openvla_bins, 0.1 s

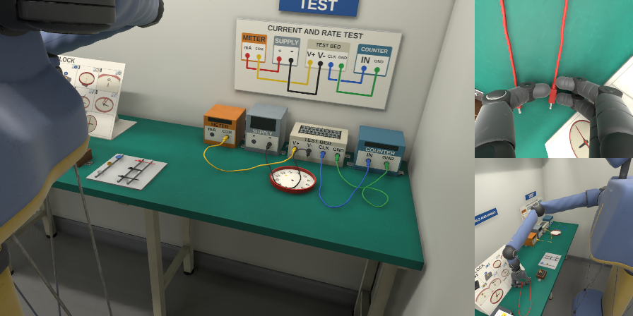R -652 -66 1457, 0 88 48, -20 -47 86, 8, tips 0 -17 159, 15 12 160, -15 14 160. Base. Camera 660, 4 -88 -47

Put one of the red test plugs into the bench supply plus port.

128 128 128 128 128 128 0 128 134 124 128 123 125 128 123 125 128 128 128
